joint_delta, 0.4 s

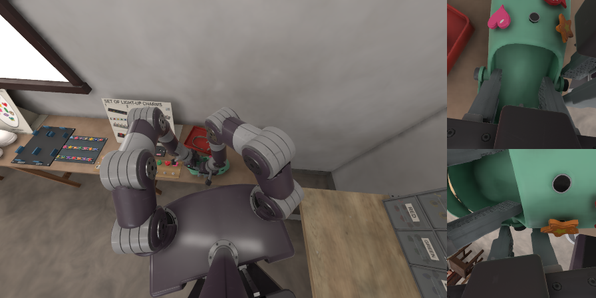R joints -28 33 63 86 -48 -29 87, 314 40 69, 9 46 -88, -18 -86 -47, 27. L joints -9 50 37 88 -103 -26 13, 381 40 68, -8 -42 -90, -98 18 0, 50. Torso joints 815. Base. Head -13 61. Camera 6 -14 893, 47 -11 -87, -23 -97 0

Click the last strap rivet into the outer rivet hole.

R542412503594472496484500 L510482487525476497515475 B500500500
